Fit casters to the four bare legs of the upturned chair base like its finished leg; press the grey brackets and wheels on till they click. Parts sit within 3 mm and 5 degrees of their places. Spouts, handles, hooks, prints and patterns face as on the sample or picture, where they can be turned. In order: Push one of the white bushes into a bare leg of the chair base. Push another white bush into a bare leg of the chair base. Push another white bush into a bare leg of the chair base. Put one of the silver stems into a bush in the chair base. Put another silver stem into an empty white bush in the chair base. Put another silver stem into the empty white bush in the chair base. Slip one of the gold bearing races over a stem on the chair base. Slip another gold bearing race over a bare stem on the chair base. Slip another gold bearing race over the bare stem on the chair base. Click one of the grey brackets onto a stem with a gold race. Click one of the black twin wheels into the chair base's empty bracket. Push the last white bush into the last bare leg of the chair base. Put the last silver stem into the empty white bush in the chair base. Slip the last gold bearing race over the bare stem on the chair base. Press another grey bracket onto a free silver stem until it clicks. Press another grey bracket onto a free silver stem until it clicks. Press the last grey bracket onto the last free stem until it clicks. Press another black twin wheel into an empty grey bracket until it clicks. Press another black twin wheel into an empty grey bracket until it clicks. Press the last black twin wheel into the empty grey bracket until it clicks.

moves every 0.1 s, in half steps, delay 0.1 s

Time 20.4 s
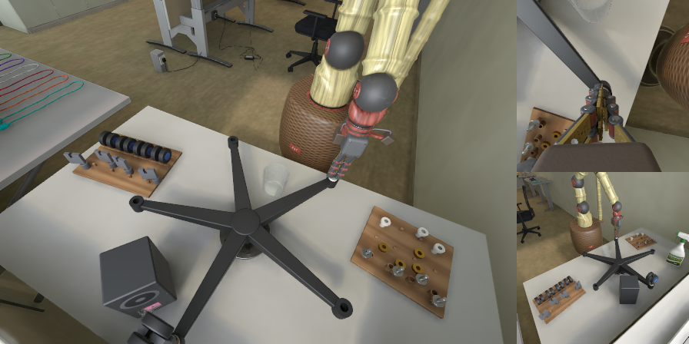C551 R566638360500600499517501599000e575489426

R502540512
R502542512
hold
hold
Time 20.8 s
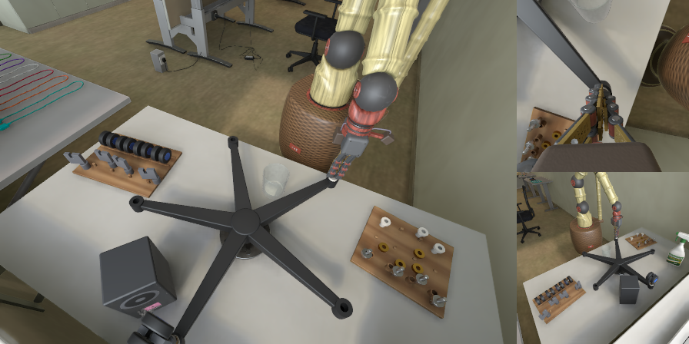C551 R566638360500600499517501598000e575489426

R501508508502500499531
R501480504
R504468501502498499500
R511462496
R531472492500496500500
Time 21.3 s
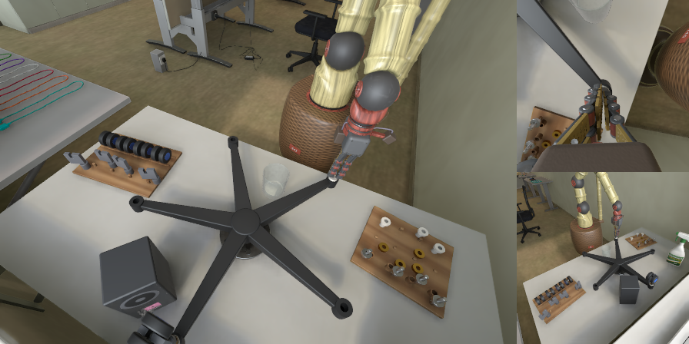C551 R567634359500600500516500599009e575487430

R553480476500492500500
R580494461500488500500
R597506450499486498500
R610516444499484498500
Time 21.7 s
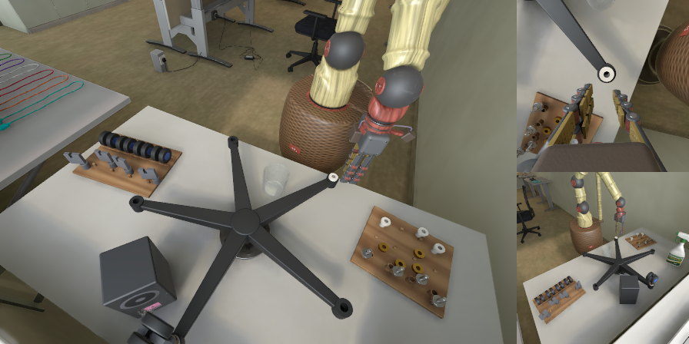C551 R579632353499600500510500599037e580488425

R614522443499484498500
R616528444497484499500
R614532445497482499500
R614534445499482496500
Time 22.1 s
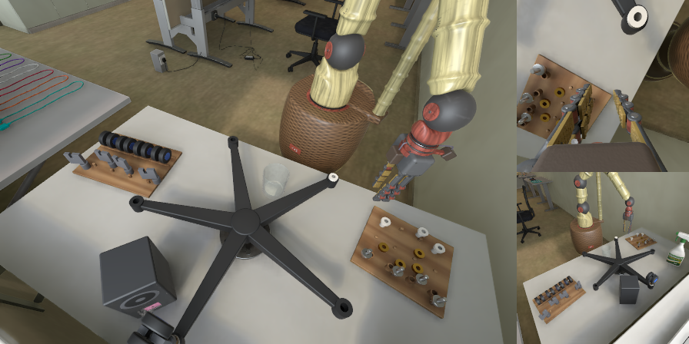C551 R602637341499600500499500600037e589494412

R612536443499484496500
R608540445497484497500
R600542452497486499500
R582540462499488498500
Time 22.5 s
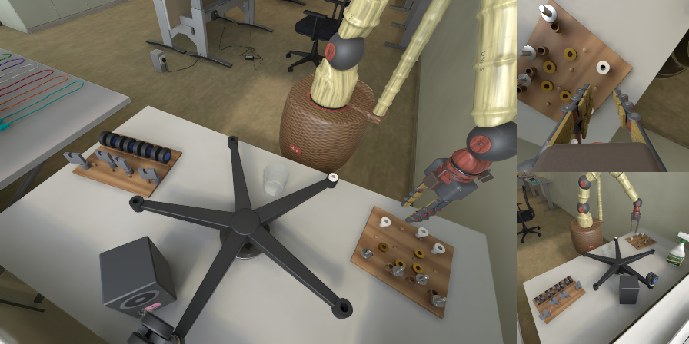C551 R627647329499600500486500599037e601504399

R558536472499492498500
R533528485497494497500
R513518494
R502508499
